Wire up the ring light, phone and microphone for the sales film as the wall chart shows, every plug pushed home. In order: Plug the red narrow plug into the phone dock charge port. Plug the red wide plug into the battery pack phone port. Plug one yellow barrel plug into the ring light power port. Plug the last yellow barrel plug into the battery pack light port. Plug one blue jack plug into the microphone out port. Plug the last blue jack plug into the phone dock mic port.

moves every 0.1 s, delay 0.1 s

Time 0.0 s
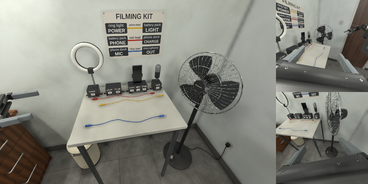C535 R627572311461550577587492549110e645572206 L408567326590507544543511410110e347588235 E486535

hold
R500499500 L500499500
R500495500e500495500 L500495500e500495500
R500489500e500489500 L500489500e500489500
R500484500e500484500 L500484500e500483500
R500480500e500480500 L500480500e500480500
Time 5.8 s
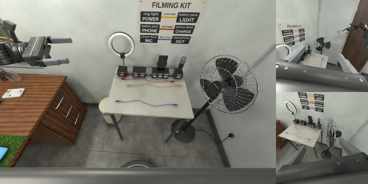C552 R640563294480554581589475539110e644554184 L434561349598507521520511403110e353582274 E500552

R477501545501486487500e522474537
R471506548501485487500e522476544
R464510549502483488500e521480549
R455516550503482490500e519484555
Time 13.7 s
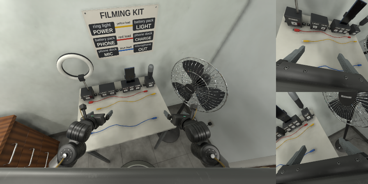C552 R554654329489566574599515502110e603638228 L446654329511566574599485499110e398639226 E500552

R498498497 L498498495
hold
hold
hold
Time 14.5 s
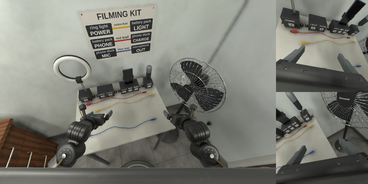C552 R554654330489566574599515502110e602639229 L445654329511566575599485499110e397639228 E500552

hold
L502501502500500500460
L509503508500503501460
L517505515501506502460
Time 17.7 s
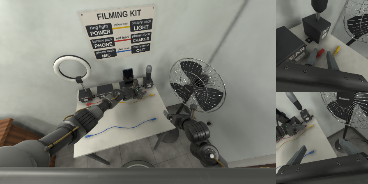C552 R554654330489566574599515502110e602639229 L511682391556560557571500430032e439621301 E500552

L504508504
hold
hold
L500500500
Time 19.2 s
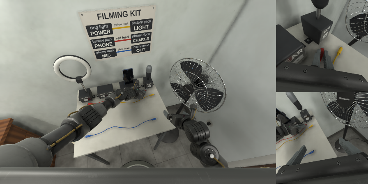C552 R554654330489566574599515502110e602639229 L513683392556560557572500430012e440621301 E500552

L506476462
L508481448e473527466
L508490440e478527461
L509497437e482525459
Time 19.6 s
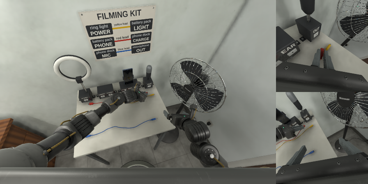C552 R554654330489566574599515502110e603639229 L516674372555560557572500430012e430631289 E500552

L508500437e484522460
L509501436e487520460
L508501436e489517460
L508500437e489513464
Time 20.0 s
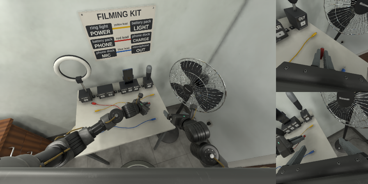C552 R554654330489566574599515502110e603639229 L520674347556560557572500430012e424639273 E500552

L507500437e486508474
L497500455500494500500e486502489
L480500485500484500500e490498501
L465499517500476500500e495493516
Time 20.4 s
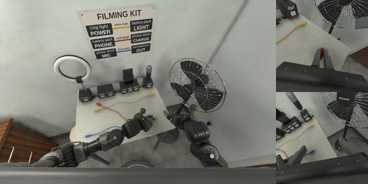C552 R554654330489566574599515502110e602639230 L519673329553560560575500434012e419641267 E500552

L458500539500472500500e499489528
L455499552500471500500e504488532
L454499556500471501500e510491526
L454498555500471501500
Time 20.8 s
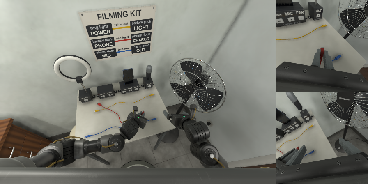C552 R554654330489566574599515502110e602639229 L500673346524561576596500470012e419637277 E500552

L454497553500471501500
L455499551500472500500
L458503549501473500500
L464508544501476500500
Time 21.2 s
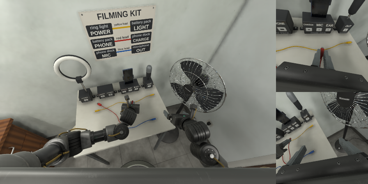C552 R554654330489566574599515502110e602639229 L483674366494561579600499507012e426634283 E500552

L473510538500481501500
L482510528500488501500
L489506520500494500500
L494502513
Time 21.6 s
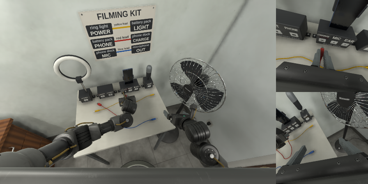C552 R554654330489566574599515501110e602639229 L475677377479561577597500526012e434632287 E500552

L497499508500499500500
hold
L500500501
hold
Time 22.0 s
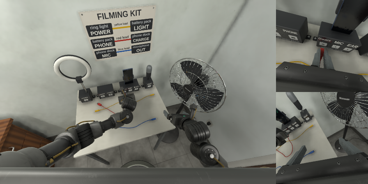C552 R554654330489566574599515502110e603639229 L474677380478561577596500527012e435632288 E500552

hold
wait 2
L499500502
L499500503
L499500505
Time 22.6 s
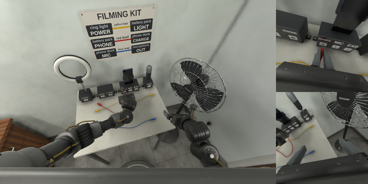C552 R554654330489566574599515502110e602639229 L474677380478561577596500527012e435632288 E500552

L499500505
L499500505
L499500505
L499500506
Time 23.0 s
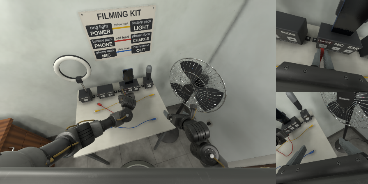C552 R554654330489566574599515502110e602639229 L474678382478561577596500527012e435631289 E500552

L498500506
L498500506
L498500508
L497500509
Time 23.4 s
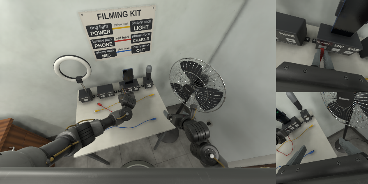C552 R554653330489566574599515502110e602639230 L473678384478561576596500527012e436631290 E500552

L496500511
L497500511
hold
L498500506
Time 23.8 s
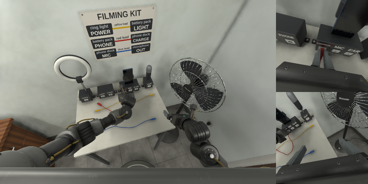C552 R554653330489566574599515502110e602639230 L473678385478561576596500527012e436631290 E500552

L499500503
L499500501
L500500499
L501500498
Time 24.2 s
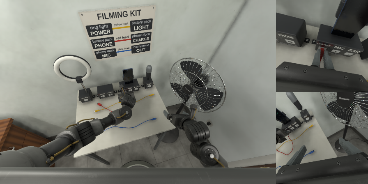C552 R554654330489566574599515502110e602639229 L473678384478561576596500527012e435631289 E500552

hold
hold
L501500498500500500522
hold
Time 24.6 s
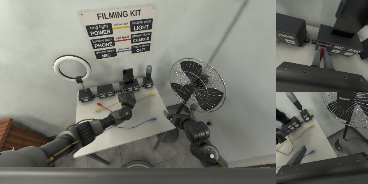C552 R554654330489566574599515502110e603639229 L473678384478560577596500527012e436631289 E500552

hold
hold
L500497499500501500500
L501490496501504500500
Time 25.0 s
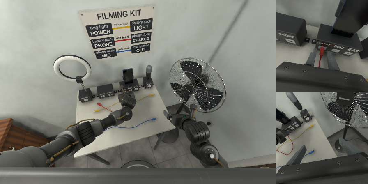C552 R554654330489566574599515502110e602639229 L473677384479560577596500527034e435631289 E500552

L503480490503508500500
L504469484504512500500e468502494
L505463480505515500500
L505464481505514501500
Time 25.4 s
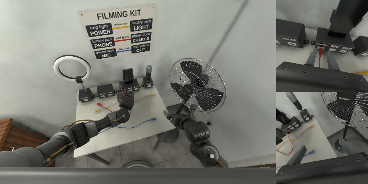C552 R554654330489566574599515502110e602639229 L475668379488557581599499515034e424631287 E500552

L505471485504512501500e471493502
L503485493e483494503
L501495498
hold
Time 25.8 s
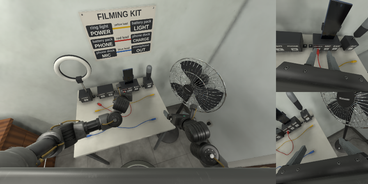C552 R554654330489566574599515502110e603639229 L476659374499554584600500501034e416629288 E500552

hold
hold
L499500499
L499502494499501498500
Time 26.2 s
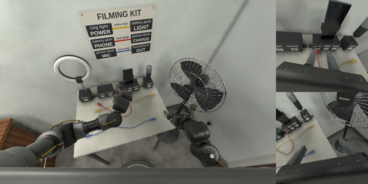C552 R554654330489566574599515502110e603639229 L476659374499553584600500502034e416629288 E500552

L498506486496501497500e495509484
L496508477494501495500e493514474
L494509469493501494500e491517465
L488507463493502493500e487518457
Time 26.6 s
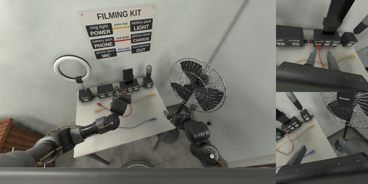C552 R554654330489566574599515502110e602639229 L474662364505560580600492500034e413634279 E500552

L482505460493501492500e485518449
L475501459494501493500e483516443
L470496459495501495500e483511441
L465491460497500496500e483507441
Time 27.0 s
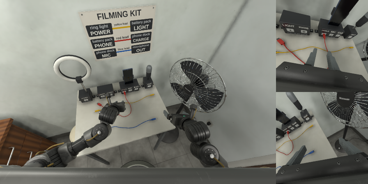C552 R554654330489566574599515502110e603639229 L466662349511566575599484499034e407640257 E500552

L463488462e483503443
L463486465500500500500e485500447
L466485469e487497454
L472487475501500502500e490495464
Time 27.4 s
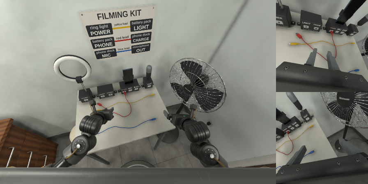C552 R554654330489566574599515502110e603639229 L451656335512566574598483499034e400640235 E500552

L480490483501500502500e493496475
L488494491e497497485
L495498497e500499493
Le502500498
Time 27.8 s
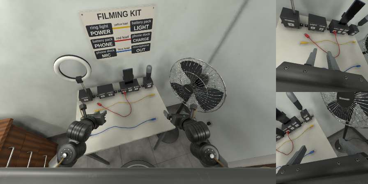C552 R554654330489566574599515502110e603639229 L445653330511566574599485499034e398639228 E500552

L500500500e502500500
Le501500501
Le501500501
Le501500501
Le501500501
B500500503
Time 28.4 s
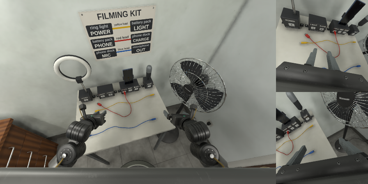C552 R554654330489566574599515502110e603639229 L445654330511566574599485499034e398639228 E500552

B500500511
B500500524
R499500500 B500500537
L498500499 B500500549
